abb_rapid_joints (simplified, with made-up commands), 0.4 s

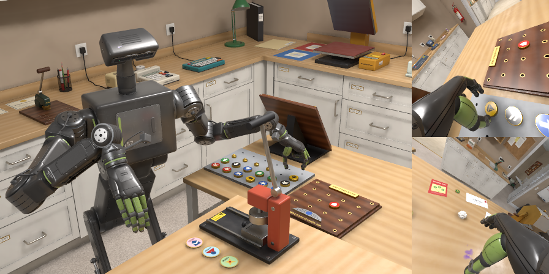R joints 71 43 -45 112 -125 103 -131, 504 -204 1115, 0 0 -100, 100 0 0, 96, tips 15 -12 123, 21 106 124, 4 106 125, -13 107 122, -28 104 102. L joints -36 28 63 113 37 -74 19, 184 632 877, 2 -1 -100, -59 -81 -1, 51, tips 15 -14 125, 24 -80 126, 6 -79 125, -10 -40 66, -21 -40 59. Torso joints 451. Base. Camera 1567 -608 1822, -79 47 -40, 52 85 -4
T_ROB_R: MoveAbsJ [70.9,43.1,-44.5,112.3,-125.1,103.3,-131.1], v10, fine, tool0;
T_ROB_R: g_MoveTo 96.0;
T_ROB_R: Set_thumb [14.9,-12.1,123.1];
T_ROB_R: Set_index [21.1,105.6,124.2];
T_ROB_R: Set_middle [3.9,106.3,125.3];
T_ROB_R: Set_ring [-12.5,106.7,121.6];
T_ROB_R: Set_little [-28.2,104.4,102.2];
T_ROB_L: MoveAbsJ [-36.5,28.0,62.8,112.9,37.0,-73.9,19.1], v10, fine, tool0;
T_ROB_L: g_MoveTo 50.9;
T_ROB_L: Set_thumb [14.7,-13.6,124.6];
T_ROB_L: Set_index [23.9,-79.5,125.6];
T_ROB_L: Set_middle [6.0,-79.4,125.1];
T_ROB_L: Set_ring [-9.8,-39.9,65.9];
T_ROB_L: Set_little [-21.1,-39.6,59.2];
Set_torso [451.2];
Set_base [0.0,0.0,0.0];

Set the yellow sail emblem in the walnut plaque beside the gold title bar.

T_ROB_R: MoveAbsJ [70.9,43.2,-44.5,112.4,-125.1,103.3,-131.1], v10, fine, tool0;
T_ROB_R: Set_thumb [14.9,-12.0,123.1];
T_ROB_L: MoveAbsJ [-36.5,27.2,62.4,112.1,36.7,-72.6,18.5], v30, fine, tool0;
T_ROB_L: g_MoveTo 50.7;
T_ROB_L: Set_index [24.0,-79.3,125.6];
T_ROB_L: Set_middle [6.4,-79.7,125.5];
T_ROB_L: Set_ring [-9.9,-39.8,65.8];
T_ROB_L: Set_little [-21.5,-39.5,58.8];
Set_base [0.1,0.0,0.0];
